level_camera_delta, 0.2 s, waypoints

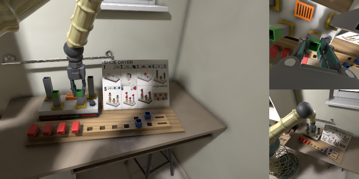R -266 468 745, 0 100 1, 98 0 18, 31. Camera 633, 3 51 86, 100 -6 0

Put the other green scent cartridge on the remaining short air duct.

R501512499500500500494
